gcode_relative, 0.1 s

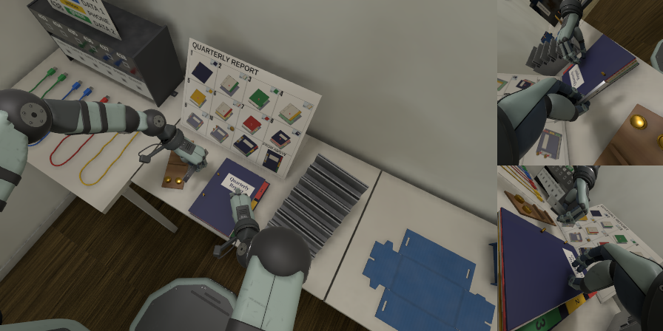R 497 12 43, 35 30 -89, 69 56 46, 15, tips 13 27 103, 20 55 106, 5 55 105, -8 33 56. L 530 174 63, -2 0 -100, -16 99 0, 0, tips 13 -40 102, 19 -44 105, 4 -41 103, -9 -34 52. Base. Camera 306 -150 841, 36 22 -91, 48 -88 -2

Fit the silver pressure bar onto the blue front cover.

T1 G91 G1 X0.0 Y0.0 Z0.0 A0.0 B0.0 C0.0 S47.0
T2 G91 G1 X3.4 Y11.1 Z-1.0 A0.3 B-0.3 C2.5 S0.3
